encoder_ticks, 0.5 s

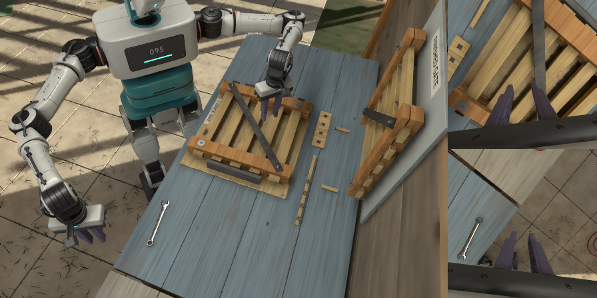R joints 87 39 -77 55 82 -97 30, 596 -369 115, 0 0 -100, -27 -96 0, 26. L joints 81 71 -71 117 92 -100 46, 390 329 130, 0 0 -100, 0 -100 0, 38. Torso joints 360. Base. Camera 1050 -162 1023, -53 24 -81, 41 91 0
3040,2497,1169,2670,2976,939,2393,26,2973,2852,1236,3377,3095,905,2570,38,360,0,0,2048

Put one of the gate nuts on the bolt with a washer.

3040,2494,1170,2669,2976,939,2395,26,2972,2856,1237,3380,3096,906,2569,38,360,0,0,2212
